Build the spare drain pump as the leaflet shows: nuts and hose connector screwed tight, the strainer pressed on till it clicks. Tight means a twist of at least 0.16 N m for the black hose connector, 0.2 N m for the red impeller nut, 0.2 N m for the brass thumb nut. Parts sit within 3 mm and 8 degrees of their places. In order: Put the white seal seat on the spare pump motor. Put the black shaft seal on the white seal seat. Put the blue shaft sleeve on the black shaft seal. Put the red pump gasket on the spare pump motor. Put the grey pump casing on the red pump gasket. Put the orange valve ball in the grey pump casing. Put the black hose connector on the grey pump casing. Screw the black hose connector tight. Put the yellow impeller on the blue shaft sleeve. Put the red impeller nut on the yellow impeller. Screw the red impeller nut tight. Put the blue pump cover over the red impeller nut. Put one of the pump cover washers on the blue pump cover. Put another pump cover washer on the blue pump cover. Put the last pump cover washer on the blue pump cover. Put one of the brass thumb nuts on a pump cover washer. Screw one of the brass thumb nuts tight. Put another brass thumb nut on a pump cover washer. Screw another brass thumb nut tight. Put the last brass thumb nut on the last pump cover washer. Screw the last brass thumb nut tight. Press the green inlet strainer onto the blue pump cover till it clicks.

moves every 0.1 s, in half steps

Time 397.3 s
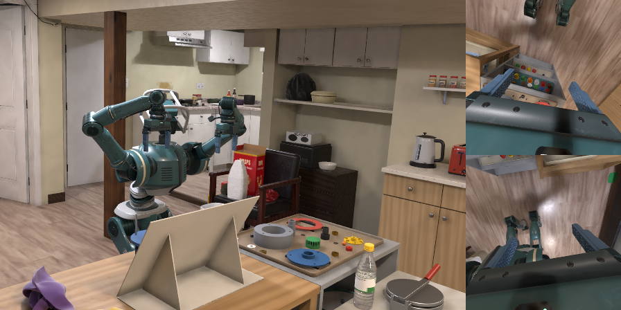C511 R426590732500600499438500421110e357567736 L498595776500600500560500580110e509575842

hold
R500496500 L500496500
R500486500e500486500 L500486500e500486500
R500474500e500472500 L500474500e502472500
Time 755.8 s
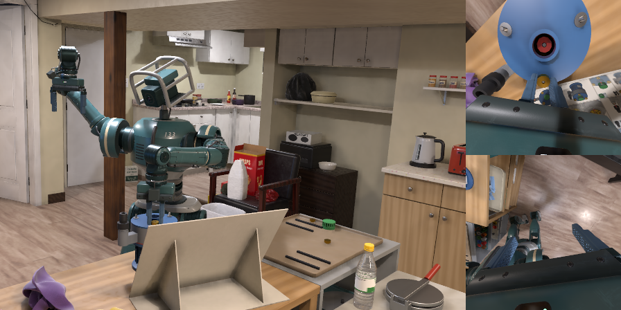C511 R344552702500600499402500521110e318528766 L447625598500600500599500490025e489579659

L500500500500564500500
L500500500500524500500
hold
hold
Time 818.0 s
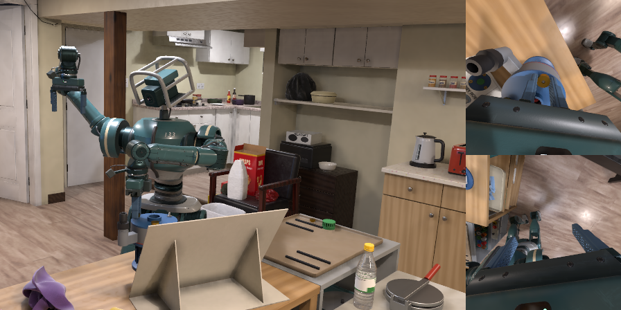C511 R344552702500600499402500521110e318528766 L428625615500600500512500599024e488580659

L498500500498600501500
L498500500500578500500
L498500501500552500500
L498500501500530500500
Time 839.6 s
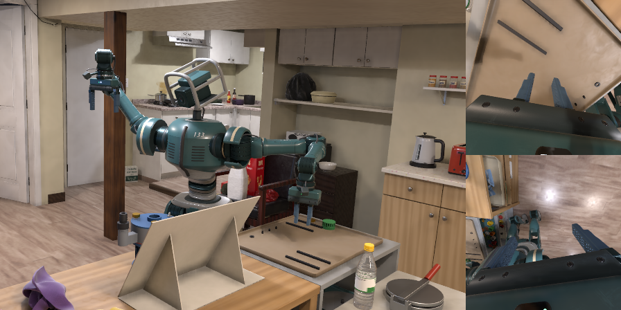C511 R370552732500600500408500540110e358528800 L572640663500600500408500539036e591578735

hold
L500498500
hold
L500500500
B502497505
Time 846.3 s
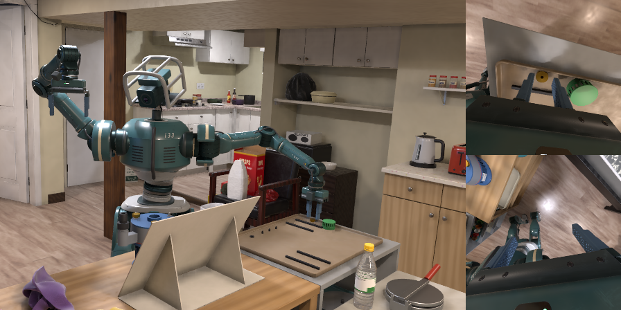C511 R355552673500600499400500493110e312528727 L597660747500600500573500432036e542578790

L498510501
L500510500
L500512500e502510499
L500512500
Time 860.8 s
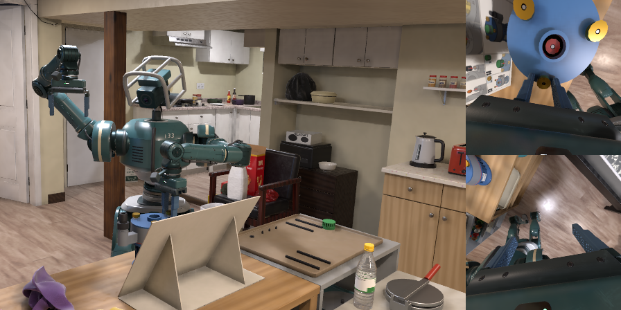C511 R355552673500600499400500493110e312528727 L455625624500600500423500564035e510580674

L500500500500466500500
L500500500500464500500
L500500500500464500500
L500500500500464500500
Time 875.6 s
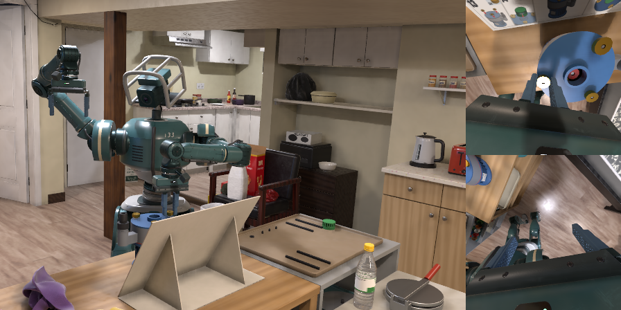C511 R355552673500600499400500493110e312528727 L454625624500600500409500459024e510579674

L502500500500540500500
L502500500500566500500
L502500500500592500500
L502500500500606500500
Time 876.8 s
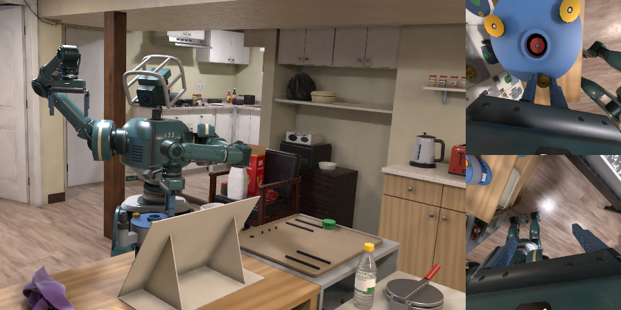C511 R355552673500600499400500493110e312528727 L454625624500600500463500593024e510580674

L502500499500540500500
L502500499499566498500
L502500499499592498500
L502500499498606500500
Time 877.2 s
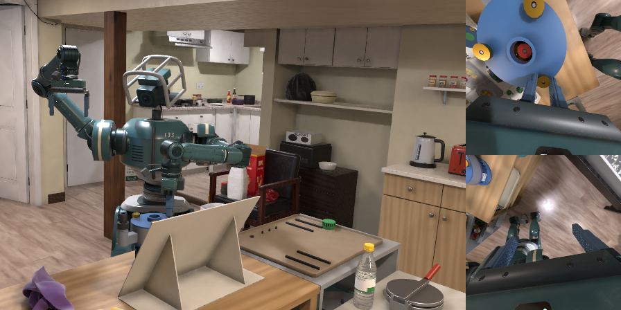C511 R355552673500600499400500493110e312528727 L454625624500600500510500600024e510580674

L502500499498608500500
L502500499498610500500
L502500499498608500500
L502500499498608500500
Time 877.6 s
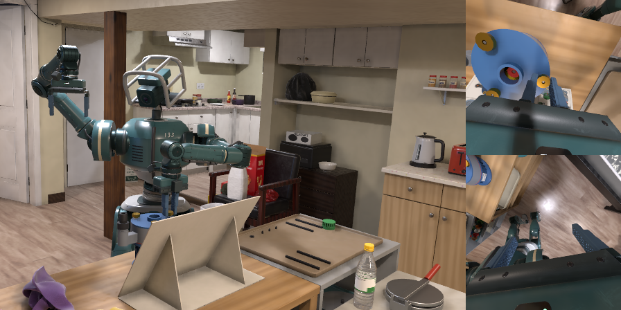C511 R355552673500600499400500493110e312528727 L454625624500600500579500562024e510581674

L502500499498608500500
L502500499498608500500
L502500500498610500500
L502500500498610500500
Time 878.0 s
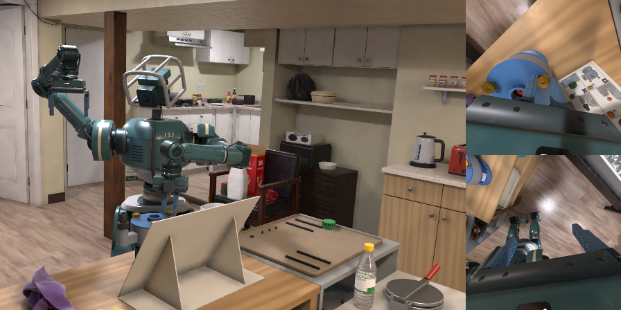C511 R355552673500600499400500493110e312528727 L454625624500600500599500486024e510581674

L502500500498602500500
L502500499498564500500
hold
hold
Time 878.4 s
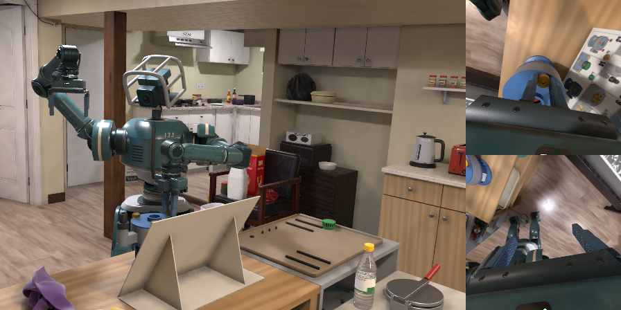C511 R355552673500600499400500493110e312528727 L454625624500600500581500441024e510581674

hold
L502500500500454500515
L502500500500410500511e500492500
L500500500502392500500
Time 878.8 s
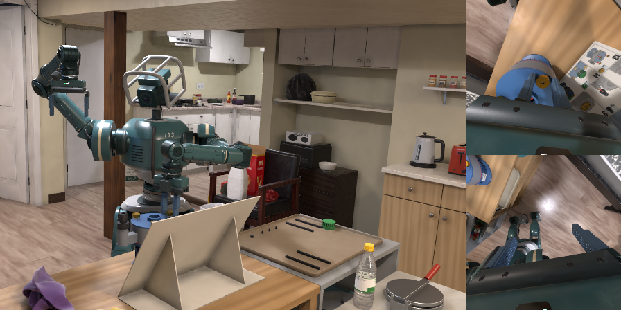C511 R355552673500600499400500493110e312528727 L455625624500600500595500469035e510581674

L498498500502390500500
L498498500500392500500
L500500500500392500500
L500500500500392500500
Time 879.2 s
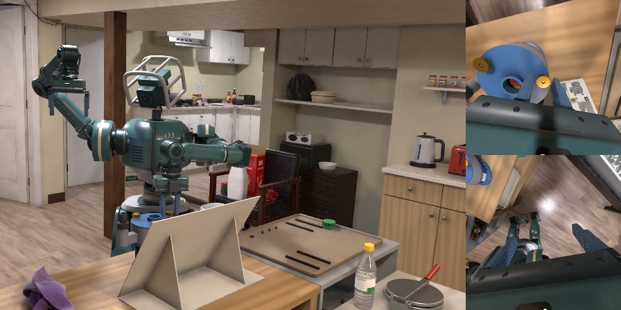C511 R355552673500600499400500493110e312528727 L455625624500600500588500547035e510580674

L500500500502390500500
L500500500501390502500
L500500500500392502500
L500500500500392500500
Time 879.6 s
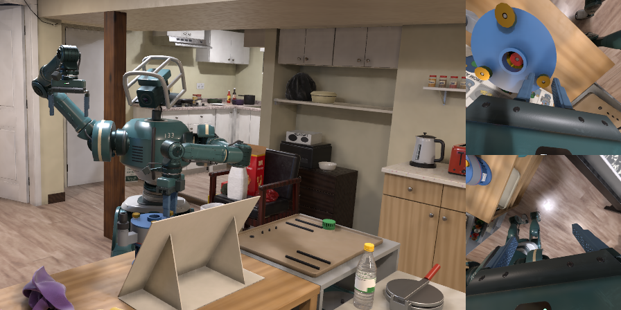C511 R355552673500600499400500493110e312528727 L455625624500600500527500596035e510580674

L500500500500390500500
L500500500502392500500
L500500500502396500500
L500500500500420500500
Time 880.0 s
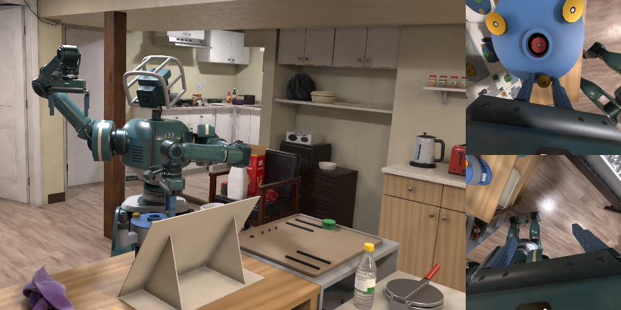C511 R355552673500600499400500493110e312528727 L455625624500600500449500586035e510580674

L500498500500448500500
L500498500500462500500
L500500500500466500500
L500500500500466500500
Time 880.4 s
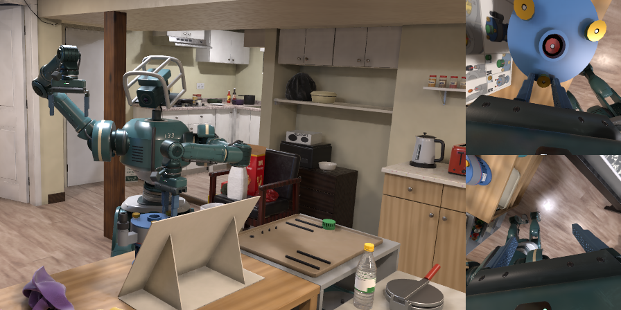C511 R355552673500600499400500493110e312528727 L455625624500600500424500565035e510580674

L500500500500464500500
L500500500500464500500
L500500500500464500500
L500500500500464500500
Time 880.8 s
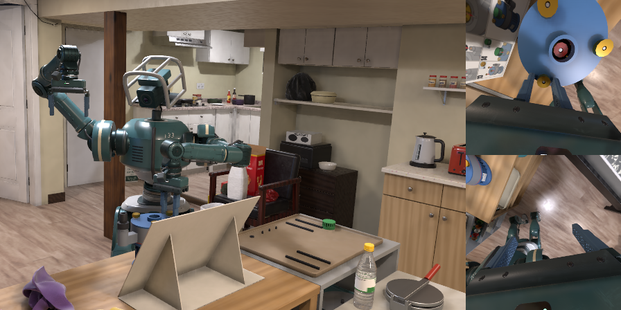C511 R355552673500600499400500493110e312528727 L455625624500600500409500542035e510580674

L500500500500464500500
L500500500500464500500
L500500500500460500500
L500500500502436500500
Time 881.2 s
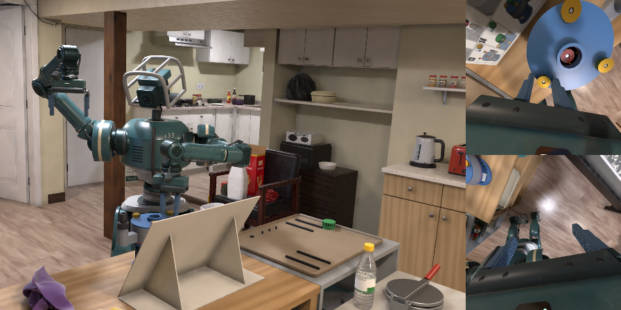C511 R355552673500600499400500493110e312528727 L455625624500600500401500514035e510580674

L500500500502408500500
L500500500500394500500e500494500
L500500500500392500500
L500500500500390500500
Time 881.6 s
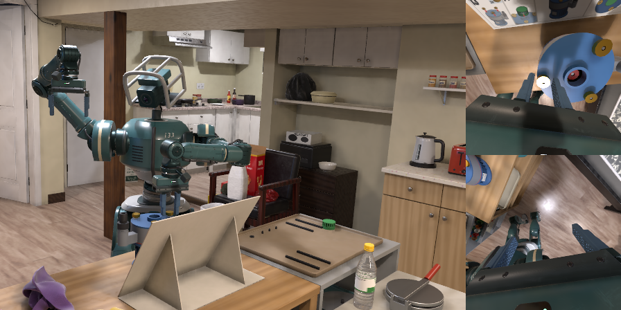C511 R355552673500600499400500493110e312528727 L455625624500600500417500445035e510579674

L500500500502392500500
L500500500501392502500
L500500500500392500500
L500500500500392500500
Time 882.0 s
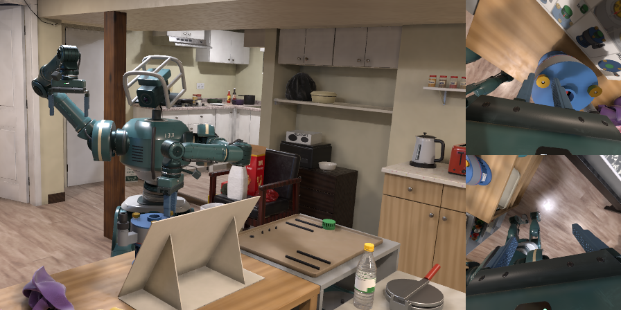C511 R355552673500600499400500493110e312528727 L455625624500600500482500402035e510579674

L500500500500398500500
L500500500502436500500
L500500500502476500500
hold
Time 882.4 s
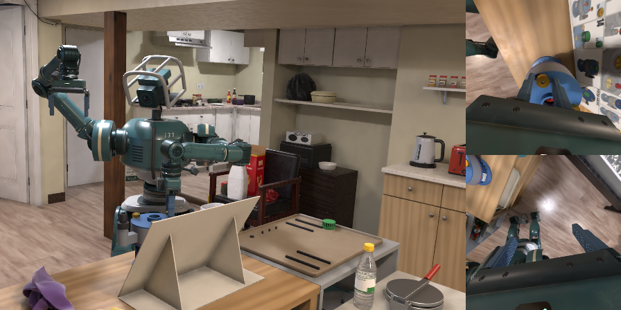C511 R355552673500600499400500493110e312528727 L455625624500600500531500405035e510579674

L500500500500500500481
hold
hold
hold
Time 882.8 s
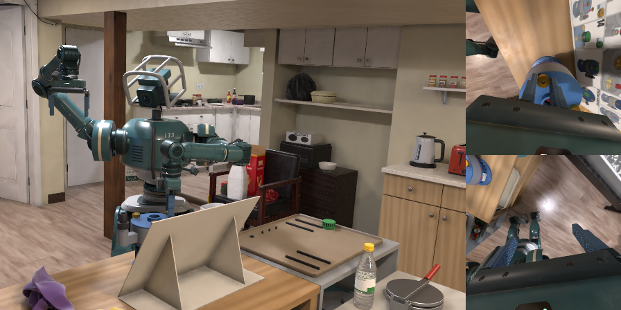C511 R355552673500600499400500493110e312528727 L455625624500600501531501405024e510579674

L500500500498508500500
L500500500498546500500
L500500500498580500490
L500500500498574500500
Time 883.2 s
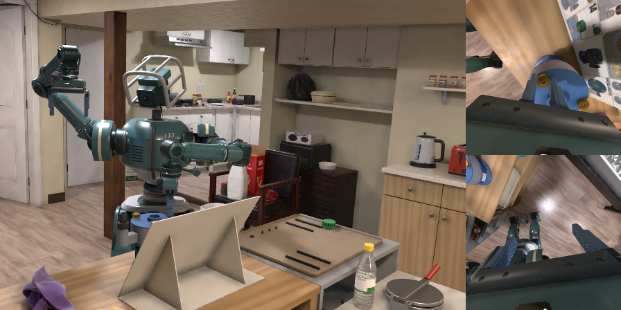C511 R355552673500600499400500493110e312528727 L455625624500600500501500400024e510579674

L500500500500552500500
L500500500498540500500
L500500500498536500500
L500500500500536500500
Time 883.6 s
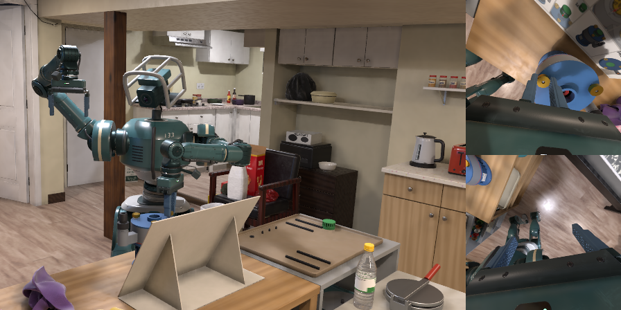C511 R355552673500600499400500493110e312528727 L455625624500600500467500406024e510579674

L500500500500536500500
L500500500500536500500
L500500500500536500500
L500500500500536500500
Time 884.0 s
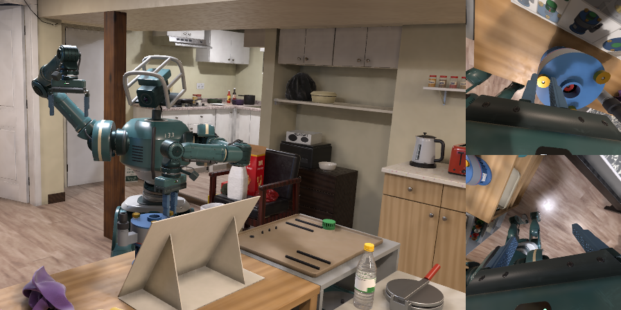C511 R355552673500600499400500493110e312528727 L455625624500600501443500418024e510579674

L500500500498534500500
L500500500498534500500
L500500500500536500500
L500500500500536500500
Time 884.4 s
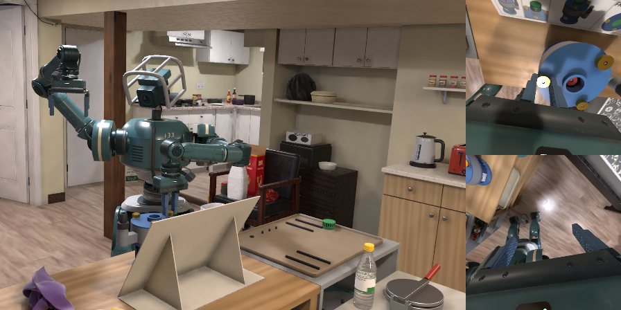C511 R355552673500600499400500493110e312528727 L454625624500600500423500436024e510579674

L500500500500536500500
L500500500500536500500
L502500500500536500500
L502500500500536500500
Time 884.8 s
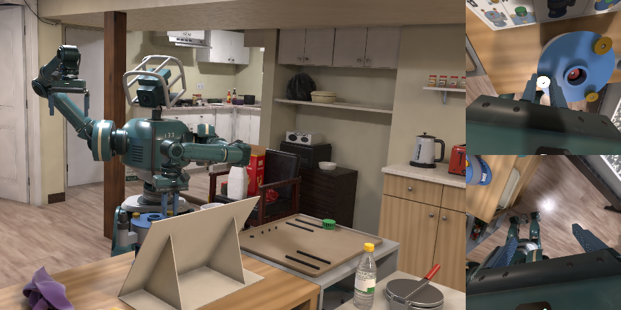C511 R355552673500600499400500493110e312528727 L454625624500600500409500459024e510580674

L502500500500536500500
L500500500500534500500
L500500500500534500500
L502500500500536500500
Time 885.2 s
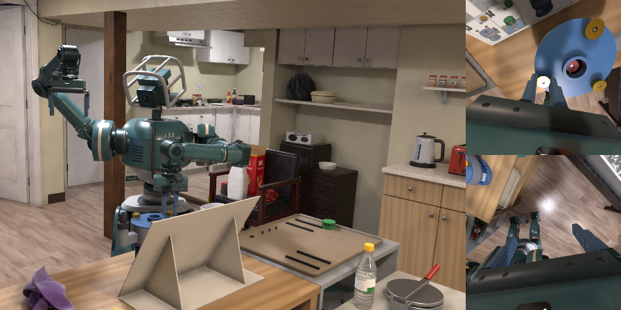C511 R355552673500600499400500493110e312528727 L454625624500600501401500484024e510580674

L502500500500536500500
L502500500500536500500
L502500500498540500500
L502500500498566500500
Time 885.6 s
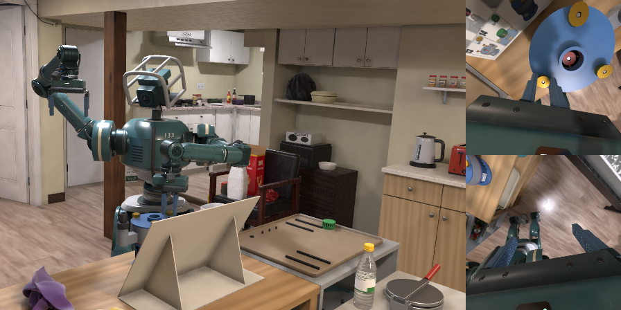C511 R355552673500600499400500493110e312528727 L454625624500600500401500512024e510580674

L502500500500592500500
L502500500500606500500
L502500500498608500500
L502500500498608500500
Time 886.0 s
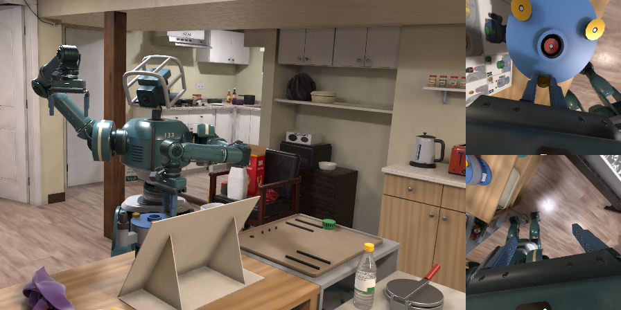C511 R355552673500600499400500493110e312528727 L454625624500600500435500576024e510580674

L502500500498610500500
L502500500498610500500
L502500499498608500500
L502500499498608500500
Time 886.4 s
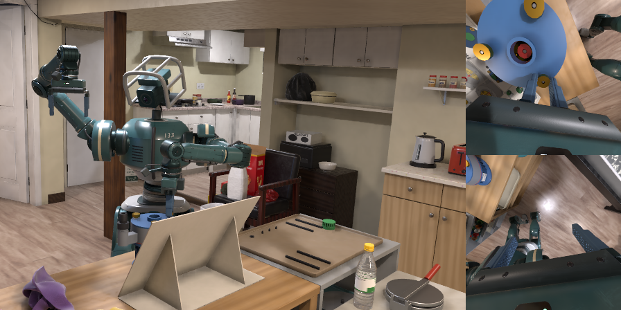C511 R355552673500600499400500493110e312528727 L454625624500600500510500600024e510581674

L502500499498608500500
L502500499498608500500e500492500
L502500499496608499500
L502500499496610499500
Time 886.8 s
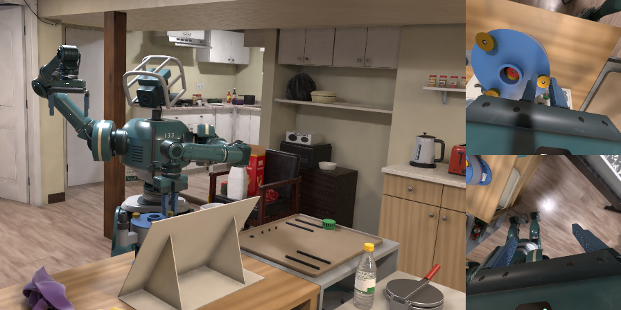C511 R355552673500600499400500493110e312528727 L454625625500600500578500562024e510580674

L502500499498610500500
L502500499498610500500
L502502499498610500500
L500502498498608500500
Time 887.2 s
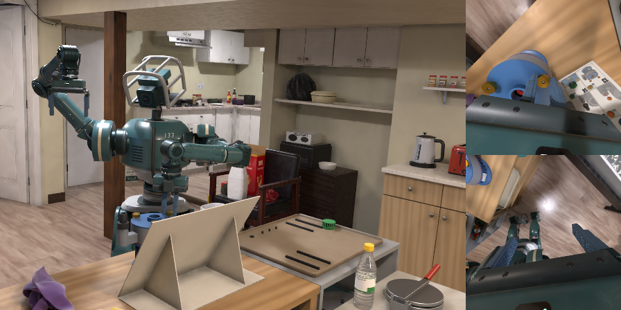C511 R355552673500600499400500493110e312528727 L454625625500600500599500486024e510580674

L500502498498602500500
L500500498498564500500
L500500498500524500500
hold
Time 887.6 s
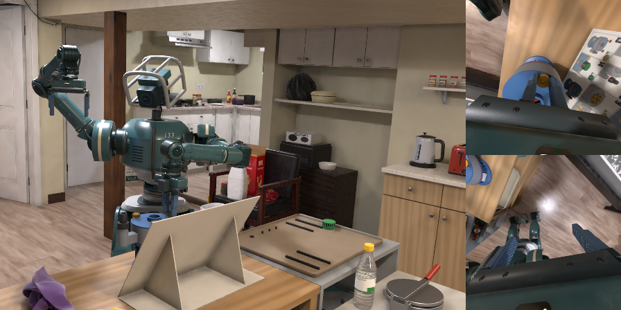C511 R355552673500600499400500493110e312528727 L454625625500600500581500441024e510580674

hold
L500500498500456500514
L500500498500410500511
L500500500500392500500
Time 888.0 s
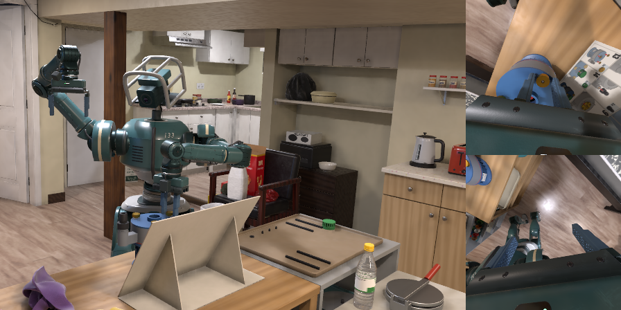C511 R355552673500600499400500493110e312528727 L455625624500600500595500469035e510580674

L500500502500392500500
L500500500500392500500
L500500500502392500500
L500500500501392502500
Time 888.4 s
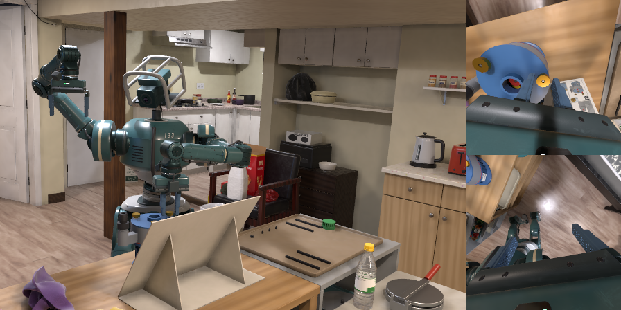C511 R355552673500600499400500493110e312528727 L455625624501600500588500547035e510580674

L500500500500392502500
L500500500500392500500
L500500500502392500500
L500500500502392500500
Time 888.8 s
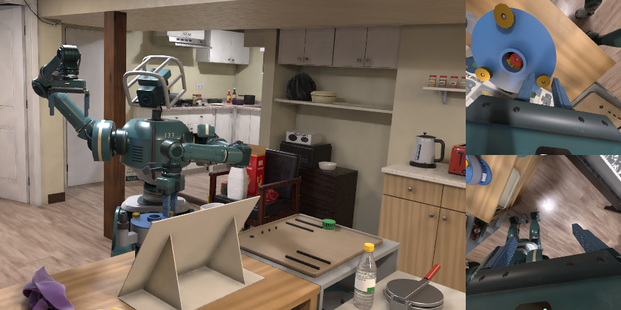C511 R355552673500600499400500493110e312528727 L455625624500600500528500596035e510580674

L500502500500398500500
L500502500500424500500
L500500500500450500500
L500500500500460500500
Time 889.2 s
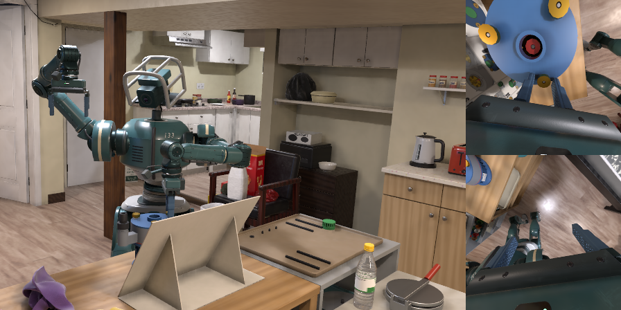C511 R355552673500600499400500493110e312528727 L455625624500600500470500595035e510580674

L500500500500464500500
L500500500500466500500e500494500
L500500500500466500500
L500498500500464500500
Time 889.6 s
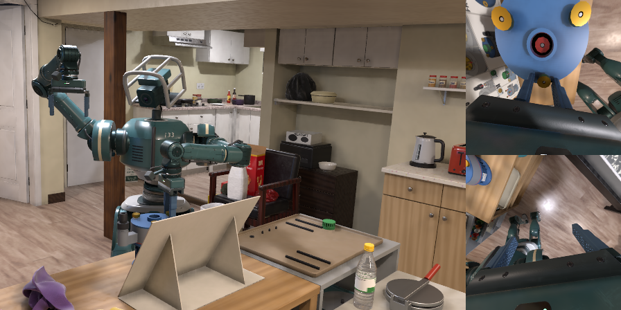C511 R355552673500600499400500493110e312528727 L455625624500600500446500584035e510580674

L500500500500464500500
L500500500500464500500
L500500500500466500500
L500500502500466500500
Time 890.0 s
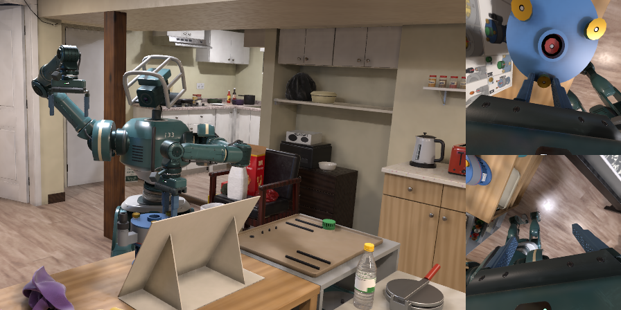C511 R355552673500600499400500493110e312528727 L455625624501600500426500567035e510580674

L500500500500464500500
L500500500500464502500
L500500500500466502500
L500500500502466500500
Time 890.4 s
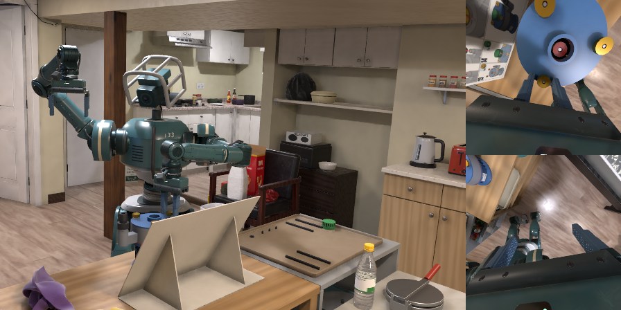C511 R355552673500600499400500493110e312528727 L455625624500600500411500545035e510580674

L500500500502464500500
L500500500500464500500
L500500500500460500500
L500500500500436500500
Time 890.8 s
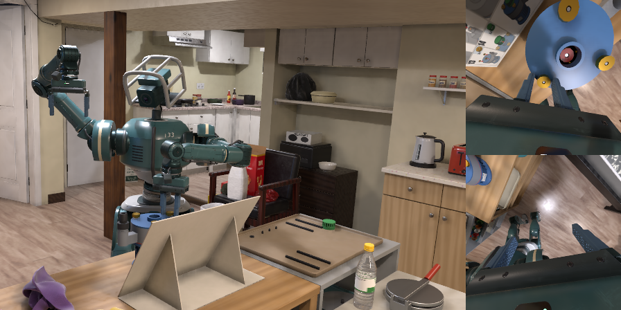C511 R355552673500600499400500493110e312528727 L455625624500600500402500518035e510580674

L500500500500408500500
L500500500500396500500
L500500500502400500500
L500500500502436500500
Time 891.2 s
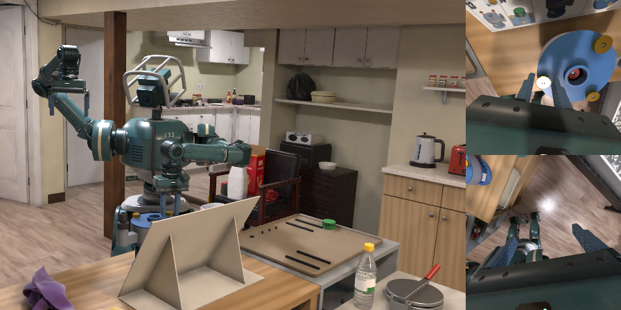C511 R355552673500600499400500493110e312528727 L455625624500600500413500450035e510580674

hold
hold
L500500500500500500476
hold
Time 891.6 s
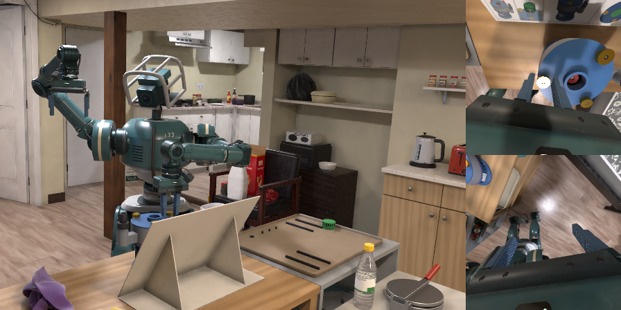C511 R355552673500600499400500493110e312528727 L455625624500600500419500441030e510580674

hold
hold
L500500500500504500500
L500500500500514500500
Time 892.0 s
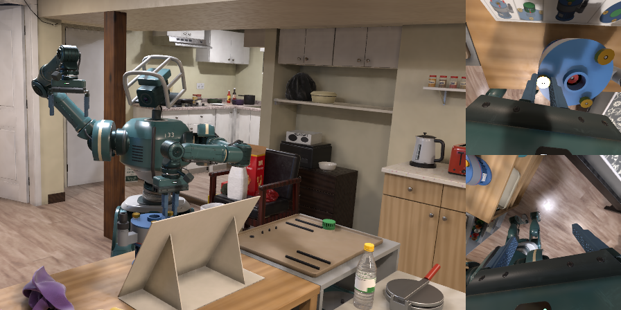C511 R355552673500600499400500493110e312528727 L455625624500600500419500442024e510580674

L500500500500526500500
L500500500500534500500
L500500500500534500500
L500500500500534500500
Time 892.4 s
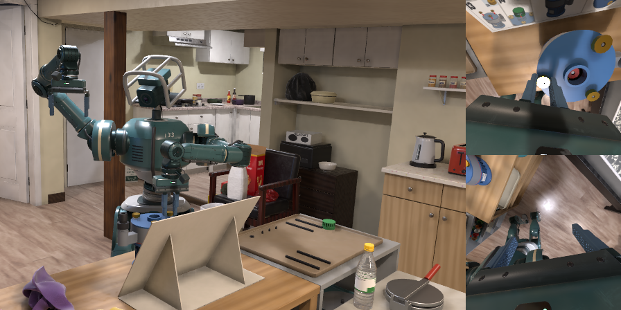C511 R355552673500600499400500493110e312528727 L455625624500600501408500461024e510580674

L502500500498538500500
L502500500498562500500
L502500500498588500500
L502500500500600500500
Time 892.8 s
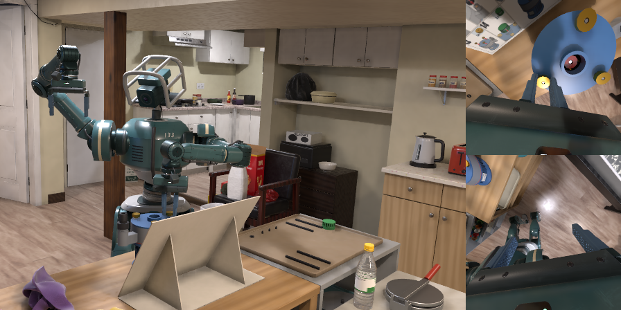C511 R355552673500600499400500493110e312528727 L454625624500600500400500506024e510580674

L502500500498598500500
L502500500498574500500
L502500500500548498500
L502500500500536498500
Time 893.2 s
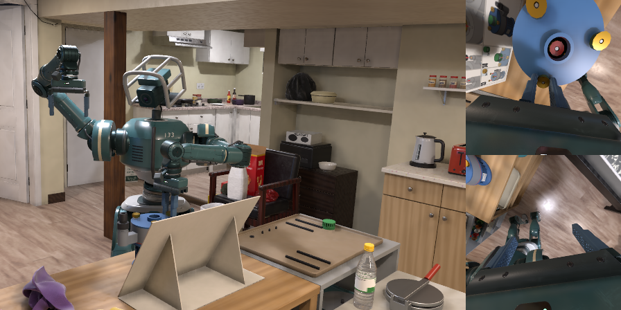C511 R355552673500600499400500493110e312528727 L454625624500600500418500558024e510580674

L502500500500534500500
L502500500498534500500
L502500500498538500500
L502500500498562500500
